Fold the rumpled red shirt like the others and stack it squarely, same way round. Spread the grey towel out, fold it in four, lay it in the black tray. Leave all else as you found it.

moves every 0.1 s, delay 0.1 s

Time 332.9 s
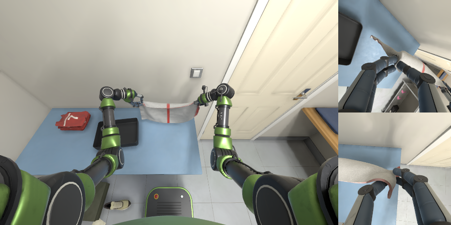C555 R555669389494589545599498517000t500492646i512505647m488506648e565648285 L452669389539589523577455545000t500512644i512497646m488497646e436647286 E500554

hold
hold
hold
hold
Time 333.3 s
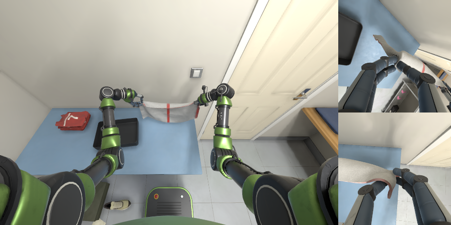C555 R555669389494589545599498517000t500492646i512505647m488506648e565648285 L452669389539589523577455545000t500512644i512497646m488497646e436647286 E500554

hold
hold
hold
hold
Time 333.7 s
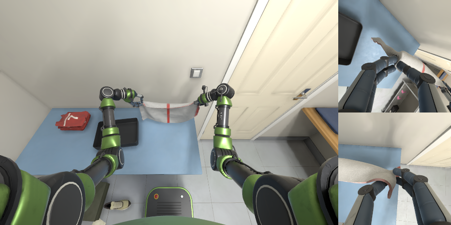C555 R555669389494589545599498517000t500492646i512505647m488506648e565648285 L452669389539589523577455545000t500512644i512497646m488497646e436647286 E500554

hold
hold
hold
hold
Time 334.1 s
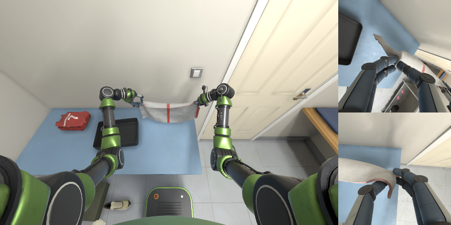C555 R555669389494589545599498517000t500492646i512505647m488506648e565648285 L452669389539589523577455545000t500512644i512497646m488497646e436647286 E500554

hold
hold
hold
hold
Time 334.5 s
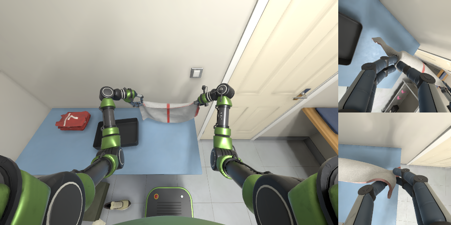C555 R555669389494589545599498517000t500492646i512505647m488506648e565648285 L452669389539589523577455545000t500512644i512497646m488497646e436647286 E500554

hold
R500502498 L499502498500501500500
R500505497500499500500 L499506497
R500511496 L499511496
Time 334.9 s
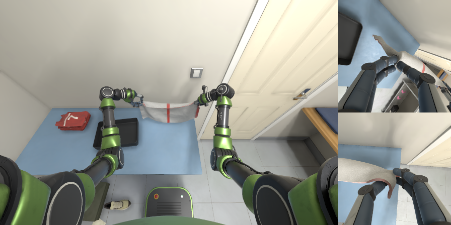C555 R555669389494589545599498517000t500492646i512505647m488506648e565648285 L451669389539589523577455545000t500512644i512497646m488497646e436647286 E500554

R500515495500499499500 L499515494500501500500
R500520493500498499500 L498519492
R500523490 L498523490500502500500
R499528487500497499500 L497528488500502500500
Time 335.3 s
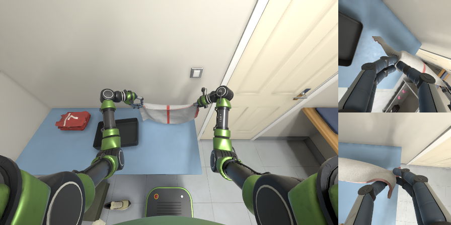C555 R555673388494589545598498518000t500492646i512505647m488506648e564649284 L451673387539589522577455544000t500512644i512497646m488497646e436648284 E500554

R499531485500497498500 L498531486500503499500
R499533482500497498500 L498533482
R499533479 L498532480500502500500
R500531477500498499500 L498531477500502500500
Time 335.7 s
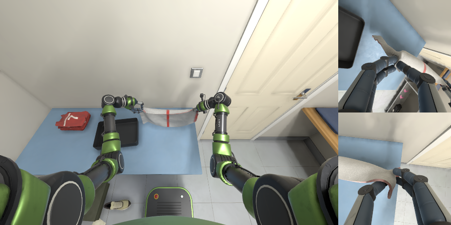C555 R555684383494589545598496522000t500492646i512505647m488505648e563653276 L450684383541589521578454542000t500512644i512497646m488497646e437651279 E500554

R500530474500498499500 L499530475
R501528473500498499500 L500528473
R500527471500498499500 L500527471500501500500
R501526471 L501526470500502500500
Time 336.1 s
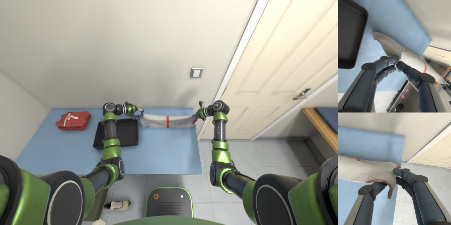C555 R555693376494589545597495524000t500492646i512505647m488505648e563655270 L450693376541589521579454541000t500512644i512497646m488497646e438653274 E500554

R500526470500498499500 L501526470
R500526470 L501526470
R500526470500498499500 L500526470500501500500
R501526470 L500526470
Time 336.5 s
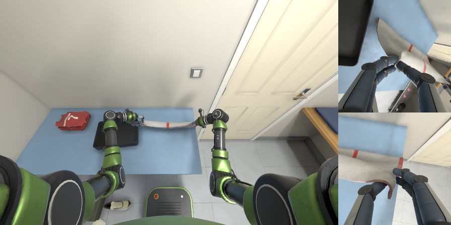C555 R555702367494589545597494525000t500492646i512505647m488505648e562658261 L450702367541589520580454539000t500512644i512497646m488497646e439656266 E500554

R501526470500498499500 L500526471500502500500
R500527471 L500527471
R500527471500498499500 L500527471
R500527471 L500527471499501500500
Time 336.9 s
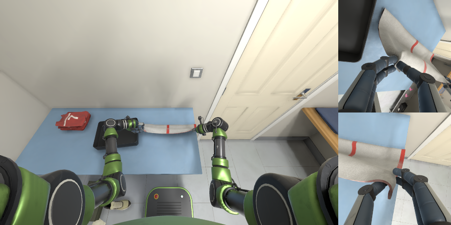C555 R555712357494589545596493527000t500492646i512505647m488505648e560659251 L450712357542589519580454538000t500512644i512497646m488497646e442658258 E500554

R500526471500498499500 L500527471
R500526471 L500526471500502500500
R500526470500498499500 L500526470
R500525469 L500524469
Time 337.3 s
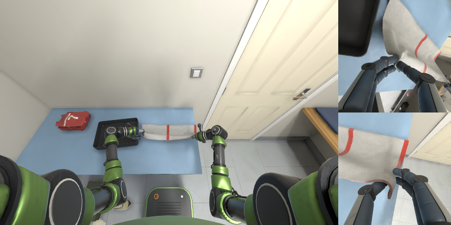C555 R555720348494589545595492529000t500492646i512505647m488505648e558660243 L450721348542589518580454537000t500512644i512497646m488497646e443659252 E500554

R500524468500499499500 L500524468500501500500
R500523467500498499500 L500523468
R500521467 L500522467500502500500
R500520466500498499500 L500521466
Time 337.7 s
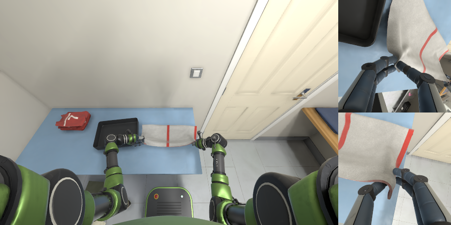C555 R555728338494589545595491531000t500492646i512505647m488505648e557660235 L450729338543589518581454537000t500512644i512497646m488497646e446660246 E500554

R500519465500498499500 L500519466500502499500
R500519465500498499500 L500518465499502499500
R501517465501498499500 L500517465
R500516467500498499500 L500516467
